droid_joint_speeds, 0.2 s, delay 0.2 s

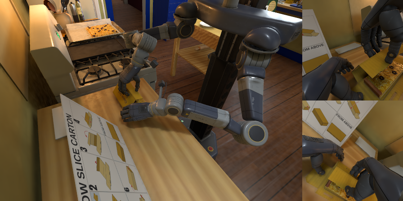R joints 26 78 -73 101 50 -98 66, 502 -71 993, -10 0 -100, 99 -4 -10, 34, tips 16 22 124, 21 70 125, 4 73 125, -13 68 122, -27 69 109. L joints 42 54 -80 95 58 -42 31, 538 0 927, 1 -54 -84, -91 35 -24, 69, tips 16 -5 125, 21 -89 126, 4 -90 125, -12 -90 122, -27 -90 109. Torso joints 558. Base. Camera 756 466 1499, -41 -59 -69, -83 55 2

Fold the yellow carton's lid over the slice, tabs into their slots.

[0.18, -0.19, -0.54, 0.55, -0.93, 0.11, 0.46, 0.81, 0.002, 0.012, -0.005, 0.003, -0.013, -0.005, 0.000, 0.000, 0.000, 0.000, 0.000, 0.000, 0.000, 0.000, 0.000, -0.18, 0.21, 0.05, -0.27, 0.82, -0.15, -1.01, 0.27, 0.000, 0.000, 0.000, 0.000, 0.000, 0.000, 0.000, 0.000, 0.000, 0.000, 0.000, 0.000, 0.000, 0.000, 0.000, -0.001, 0.000, 0.000, 0.00]
